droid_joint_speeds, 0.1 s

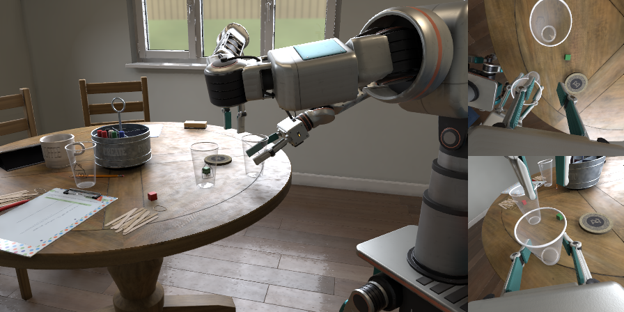R joints 79 -15 -108 70 -149 20 -135, 490 368 71, 22 84 -50, 97 -26 0, 71. L joints 72 61 -59 102 132 -132 4, 531 424 170, -1 0 -100, 99 15 -1, 56. Torso joints 256. Camera -526 1022 481, 82 -47 -32, -49 -87 -1

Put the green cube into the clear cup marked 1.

[0.00, 0.00, -0.01, -0.01, 0.02, -0.01, 0.00, 0.52, -0.30, -0.18, 0.18, -0.70, -0.54, 0.28, -0.54, 0.64, -0.001]
